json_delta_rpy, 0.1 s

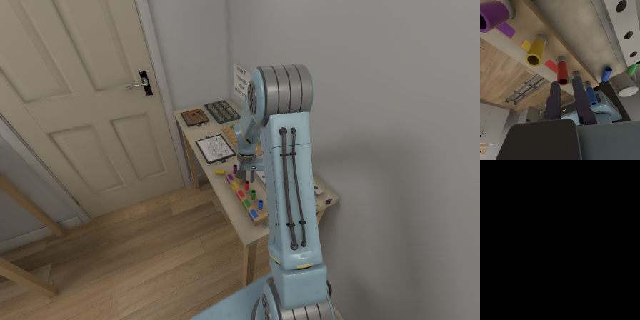R 485 -114 90, -14 9 -99, -50 -87 -1, 18. Camera 15 147 664, 67 -34 -66, -45 -89 0

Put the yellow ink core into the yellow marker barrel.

{"arm": {"position": {"x": 0.4, "y": -4.3, "z": 3.3}}}
